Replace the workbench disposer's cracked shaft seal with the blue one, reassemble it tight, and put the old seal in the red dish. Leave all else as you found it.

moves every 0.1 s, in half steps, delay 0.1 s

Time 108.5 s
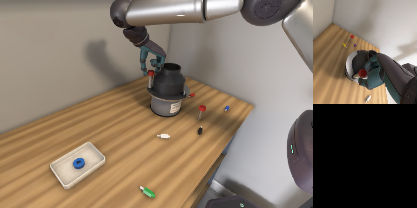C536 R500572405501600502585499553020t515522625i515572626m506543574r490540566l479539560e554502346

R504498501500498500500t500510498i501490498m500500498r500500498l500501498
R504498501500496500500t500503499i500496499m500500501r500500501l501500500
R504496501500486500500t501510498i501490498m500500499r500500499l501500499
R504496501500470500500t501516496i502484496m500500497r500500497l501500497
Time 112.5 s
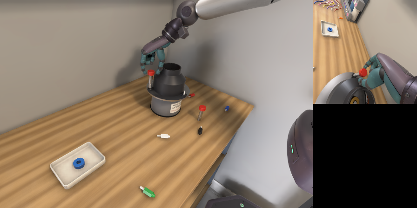C536 R501572405503600501400502503021t515522624i515572626m506544571r490540562l478540557e607489391

R502494499503600503500m500500502
R502492501503596503500r500500501
R501492502503596503500r500500501
R501492502503598503500l501499501e418496381
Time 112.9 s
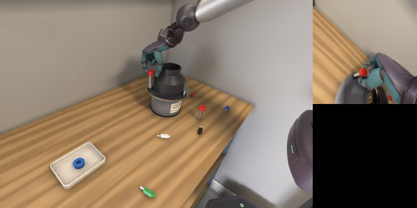C536 R501573405502600500420501560021t515522625i515572626m507543574r490540565l478540559e594473363

R501492502504604501500
R502494501504612501500
R500494500504620501500
R502496499504622501500
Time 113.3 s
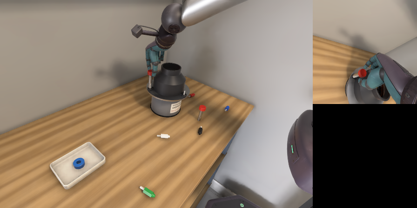C536 R501572405500600500473500596021t515522625i515572626m507543574r490540566l479539559e580474344

R502498499504624499500
R502500499502624499500
R501500498502624499500e418600527
R503500495501622502500
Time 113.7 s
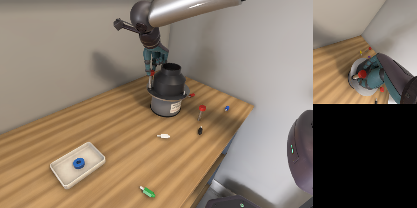C536 R500572406500600501547499588021t515522625i515572626m507543574r490540566l479539559e564486339

R503500497500596500500
R505500497500556500500
hold
hold
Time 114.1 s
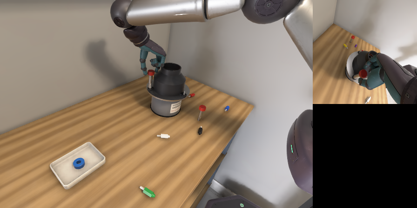C536 R500572405501600502585498553021t515522625i515572626m507543574r490540566l479539559e554501346

hold
Rt500502500i500498500
Rt500512500i501488500
R502498501500498500500t500505499i501494499
Rt500504500i500495500
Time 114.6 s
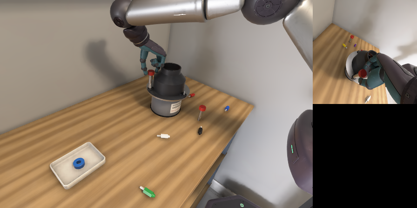C536 R500572405501600502585498553017t515525625i515569626m507543574r490540566l479539559e554501346

R502498501500496500500t500504499i500495499
R502498499500486500500t501511497i501488497m500500498r500500498l500500498
R502498499500472500500t502518495i503483494m500500497r500500497
R502498499498440501500t502519495i503482494m500500497l501500497
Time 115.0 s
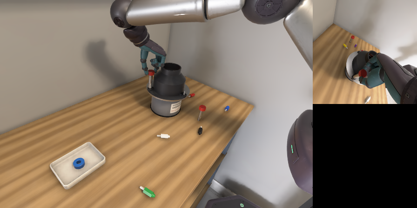C536 R500572405501600502583498555012t515527625i515565626m507544574r490540566l479539559e554501346

R502498501498408499500t501518495i503482494m500500497r500500497
R502496501499386498500m500500497r500500497l501501497
R502498499499380498500m500500497
R502498499500378500500m500500497r500500497l500500498
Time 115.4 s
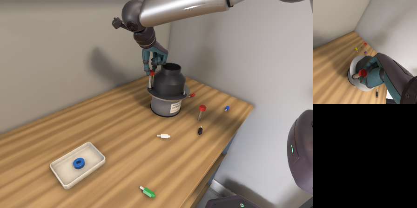C536 R500572405501600501548499588011t515528624i515564625m507544570r490540562l479539556e562489340

R502498499498378501500m500500497r500500497l500500498
R502498499498378501500e586442544
R504500499499380498500m500500497r500501498l500501498
R504500499500388500500
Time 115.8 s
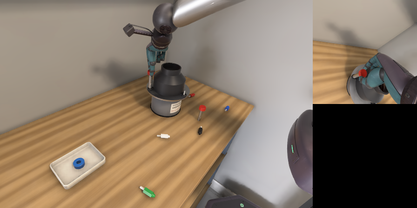C536 R500572405501600501474500597011t516528624i515564625m507544566r490540559l479540553e577475342

R504500499498400501500
R504500501498408501500m500501498r499501499l500501499
R502500501498410501500
R502500501498410499500
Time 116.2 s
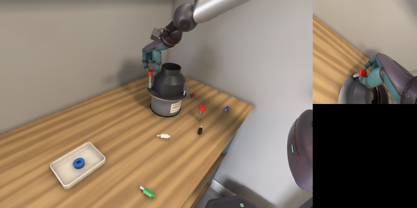C536 R500572405502600502421500561010t516529624i515565625m507544564r490541558l479541552e591472358

R502500499496404499500t500517495r500501499e589584667
R502500501494392500500
R503498503494384500500
R503498503494380500500
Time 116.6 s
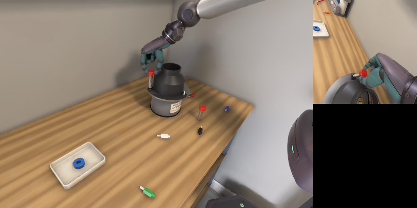C536 R500572405502600503400502505011t514529624i515564625m507545563r490542557l478542551e605484385

R502498501496378499500
R502498501496378499500
R502498501495378497500
R504500501495378497500
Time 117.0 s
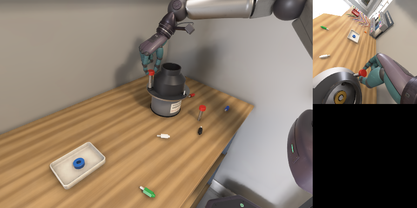C536 R500572405501600503424503436011t516528625i515564625m507545563r490542556l478542551e603507402

R504490501495404497500
R504478501497444497500
R506464500
R506458498499496498500
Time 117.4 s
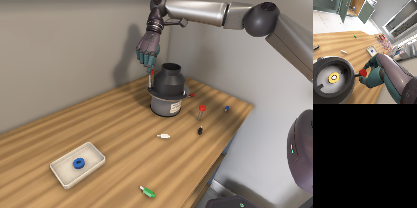C536 R500570405500600502474502404011t515528624i515564625m507545563r490542556l478542551e585519399

R504464499
hold
R502492499
hold
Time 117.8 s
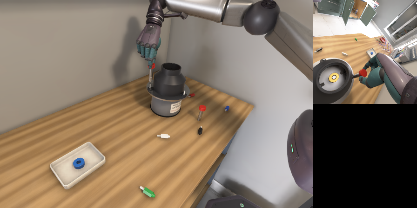C536 R500564405501600502475502403011t514528624i515564625m507545563r490542556l478542551e584517397

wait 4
R501500496
hold
hold
hold
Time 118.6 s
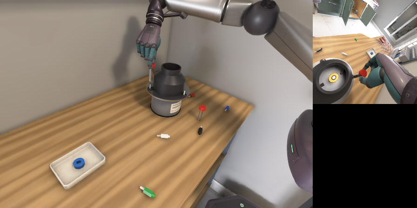C536 R500564405501600502475502403011t514528624i515564625m507545563r490542556l478542551e583517397

R504494499
R505474505500504500500
R505452513500510500500
R510426532500520500500
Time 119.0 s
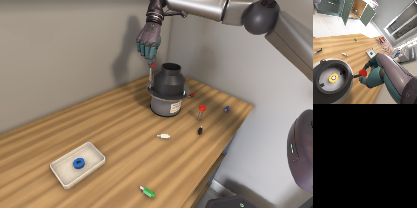C536 R500562405501600502474502403011t514528624i515564625m507545563r490542556l478542551e584516397

R515420550501530502500
R522448577501546502500t503518495r500501499
R527494596501558502500e540504527
R529538604500562500500e553520536
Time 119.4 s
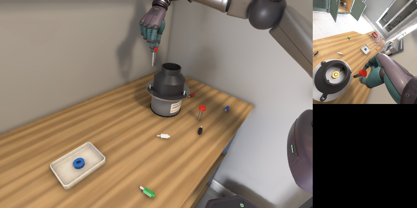C536 R502551415501600502454502411011t515528624i515564625m507545563r490542556l478542551e585512396

R527564603500560500500
R524580593501554502500
R524590585502550501500
R522598577502546501500
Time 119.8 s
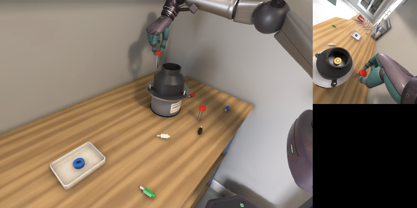C536 R507563434501600501425501433011t516528625i515564625m507545563r490543556l478542551e595516403

R520602571502544501500
R519606567502540501500
R518606563501538502500
R515604550501530502500
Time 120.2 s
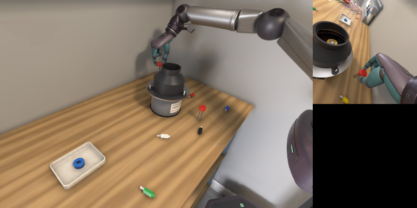C536 R510581447501600501410502456011t516528625i515564625m507545563r490543556l478542551e601522407

R510596532501520502500
R506580515502510499500
R503560505e500540506
R502532499e499526504
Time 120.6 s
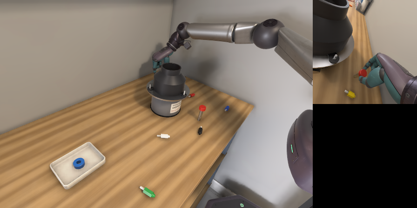C536 R512598453501600501406501467011t516528625i515564625m507545563r490543556l478542551e603530410

R501512498e501514502
Re499500498
Rt501518494
hold
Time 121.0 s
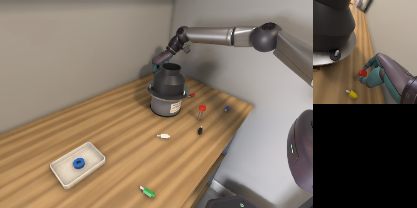C536 R512601453501600501406501467011t516528625i515564625m507545563r490543556l478542551e603534410

Rt500514496i502487496
Rt500505499i500495499
Rt500499500i500501500
Rt501497500i500503500
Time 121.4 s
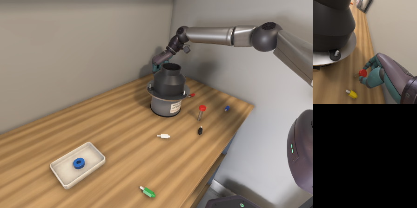C536 R512601453501600501406501467012t515528624i515565626m507545563r490543556l478542551e603533410

Rt501495500i501505500
Rt500492500i500508500m500499505r500500503l500499501
Rt500495500i500506500m500499506r500499504l500498505
Rm500500506r500498507l500499504
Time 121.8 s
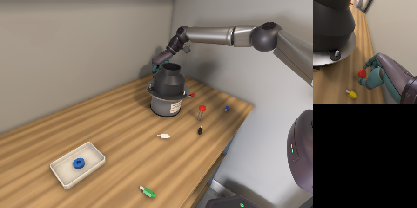C536 R512601453501600501406501467019t516523625i515570626m507545563r490543556l478541551e603533410

Rm499500506r500499504l500499503
Rm499500506r500501504l500500502
Rr500500502
Rm500500502r500500502l501500502
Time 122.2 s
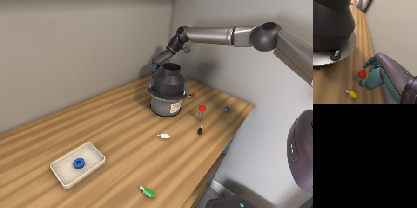C536 R512601453501600501406501467023t515520624i515574626m506544573r490542563l478540556e603533410

R501494498m500500501
R501478498r500499501l501500502
R499460498r500499501
R499464498r500499501
Rr500500501l500499501
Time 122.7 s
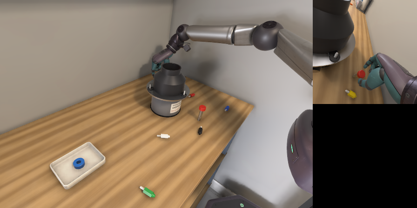C536 R512598453501600501406501467024t516520624i515574626m506543574r490541565l479540558e604532410

R501494498r500500501
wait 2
Rt499500500i500501500m500500501
Rt499493502i501509502m500501512
Rt499481501i502519501m499510532
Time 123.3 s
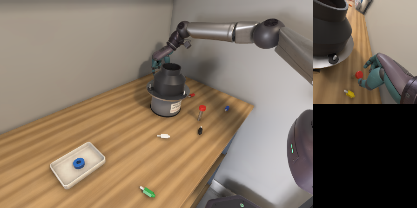C536 R511596453501600501406501467024t515520624i515574626m506543574r490540566l479539559e603530410

Rt500473499i506527499m498538547
Rt501475497i506523497m500560538
Ri506514497m501548519
Rm502531503
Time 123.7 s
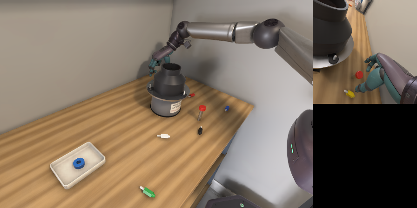C536 R511596453501600501406501467078t515495625i520601626m504575622r490540566l479539559e603530410

hold
hold
hold
hold
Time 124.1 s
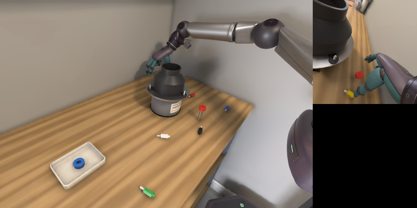C536 R511596453501600501406501467096t515488623i523606624m506606625r490540566l479539559e603530410

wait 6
R505482480t500502501i500498501m500498500
R508462461500502500500
R513438437500506500500m500498500
R517424421500508500500
R518414409500508500500
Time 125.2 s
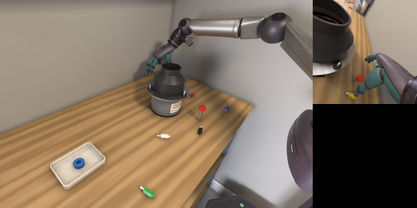C536 R512591448501600501405502468096t515490624i523604625m506604625r490540566l479539559e609523410

R519410404500506500500e557410473
R518408402500506500500e553410464
R518410402500506500500
R518412400498508501500
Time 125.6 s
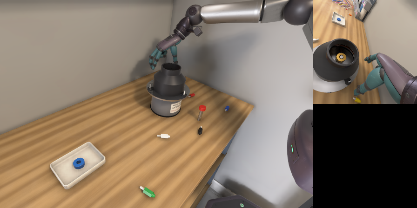C536 R516575431501600502404502473096t516490624i523604625m506604625r490540566l479539559e619506405

R518422402498508501500
R516454419
R513488439500504500500
R507506465
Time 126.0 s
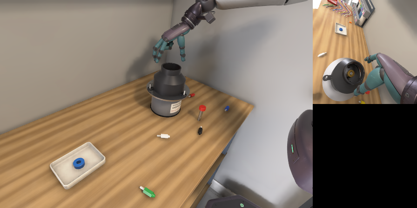C536 R519562415501600502403501477096t516490624i523604625m506604625r490540566l479539559e626491396

hold
hold
hold
hold
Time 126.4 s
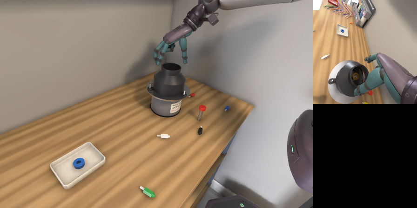C536 R520563410501600502402501478096t516490624i523604625m506604625r490540566l479539559e627489394

hold
hold
R499498498
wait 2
R502498499
hold
R502500499
R505514503
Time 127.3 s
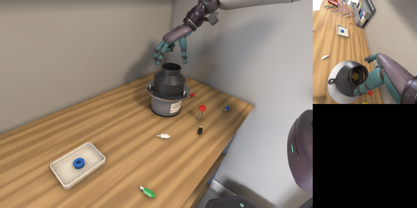C536 R519562410501600502402501478096t516490624i523604625m506604625r490540566l479539559e627489394

R507528504
R507538504
R504538501
R502526499
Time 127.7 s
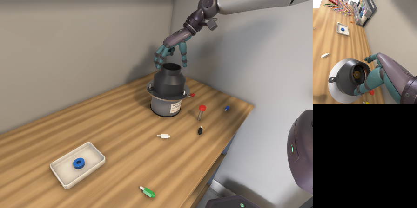C536 R520567411501600501402501478096t516490624i523604625m506604625r490540566l479539559e627490395

hold
hold
hold
Rt499507500i500494500m500494500
Rt499513500i500488500m500488500
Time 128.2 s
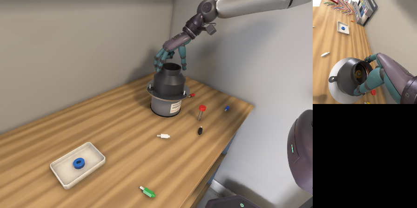C536 R520570411501600502402501478096t516491624i523604625m506604625r490540566l479539559e627492396

Rt500513500i500488500m500488500
Rt500511500i500489500m500488500
Rt500506501i500498501m500499500
Rt501520501i499491502m500493500r500500497l500501498
Rt502535498i499485501m500487499l501500497
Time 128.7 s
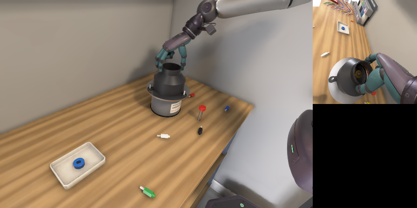C536 R520570412501600502402501478077t515501624i524593625m506592625r490540566l479539559e627492396

Rt502538496i499482500m500484498r500500497
R501496498t502537495i499480500m500482498r500500497l501501497
R501476498r500500497l501501498
R499452496r500500497l500500498
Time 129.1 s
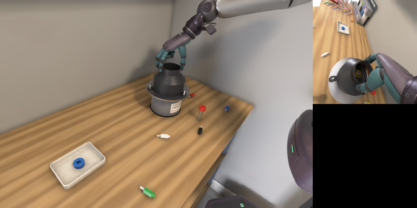C536 R520570412501600502402501478074t515504625i524593626m506593625r490540563l479539556e627492396

R499426498r500500497l500500498
R501410496
R501404496r500501497l500501498e507476480
R496408491
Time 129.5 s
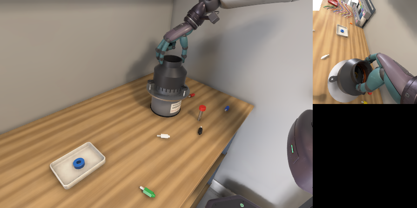C536 R520559411501600502402501478074t515504625i524593626m506593625r490540559l479540554e628488393

R475430469
R452456442r499501499l500501499
R431484419
R423506408500502500500
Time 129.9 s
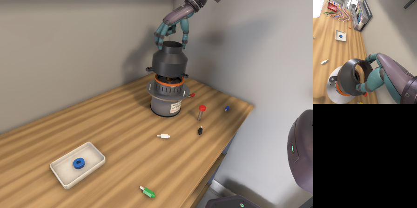C536 R516546407501600502402501478074t515504625i524593626m506593625r490541557l479541552e626484389

R421516403t503536495r500501499l500501499
R421520401
R421524403
R422534407
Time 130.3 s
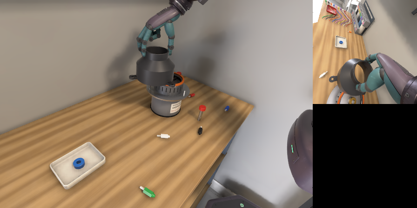C536 R502548390502600501402502479074t515504625i524593626m506593625r490542556l478542551e614481385

R432558421e427516490
R446582434e431526497
R460602448e435532502
R468612457e437536504
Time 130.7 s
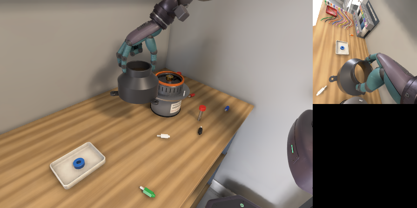C536 R489558375501600502402502479074t515504625i524593626m506593625r490542556l478542551e600483382

R475618467
R481620474501502502500
R487616483
R493606487
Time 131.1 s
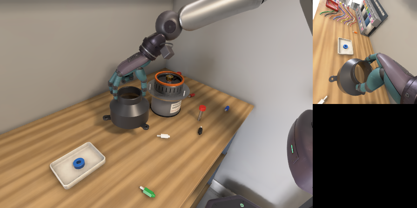C536 R483580368501600501402502479074t515504625i524593626m506593625r490542556l478542551e589490383

R498584494
R501562498
R502534499
hold
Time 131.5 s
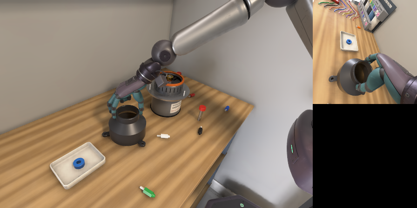C536 R482597367501600501402501480074t515504625i524593626m506592625r490542556l478542551e582496383

hold
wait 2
R506508500t501519500i499490501m500491500
Rt500499500i500499500m500499500
Rt500498500i500502500m500502500
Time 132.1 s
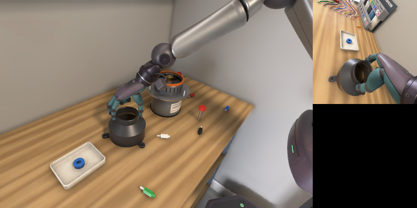C536 R482597367500600502402501480074t515503625i524593626m506592625r490542556l478542551e581497383

Rt500496500i500504500m500504500
Rt500489499i500508500m500510500r500499502l500499501
Rt500489499i500510499m500510500r500497503l501498505
Rt500493499i500505499m500506500r500498506l500498503
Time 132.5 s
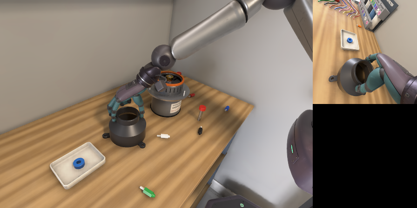C536 R482599367501600501402501480085t515498625i524598626m506597625r490542556l478542551e581497383

Ri499500500l501498506
R502492499i500499500r500500503
R502480499r500500502l501499504
R502470499r500500502
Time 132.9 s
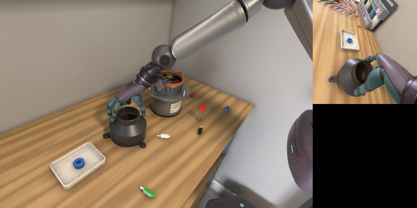C536 R482599367501600501402501480096t515491624i524601626m506603625r490540562l479539557e581497383

R502462499i500503499r500500502
R502466499r500500502l500500501
Rr500500502
hold
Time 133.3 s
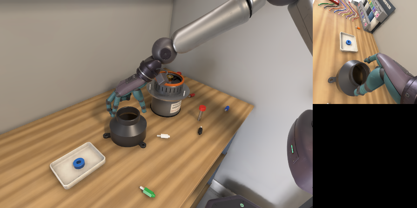C536 R482593367501600502402501480096t515491624i524599626m506603625r490540564l479539559e583494382

hold
R509482512501508502500t500508501i500499499m500494500
R520466528499520504500t500515501i500492499m500488500
R534452551500538506500m500488500
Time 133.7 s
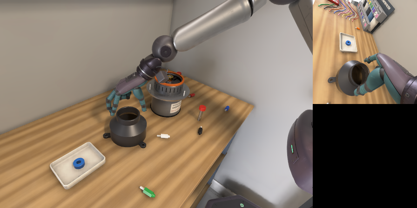C536 R482592367501600501402501481094t515492624i523599626m506602625r490540566l479539560e584493382

R547452570500554508500t500511500m500488500
R555452583503564510500t500511500i500493499m500488500
R560452590503570512500t500513500i500488500m500488500
R561452592505570513500t500511500i500488500m500488500
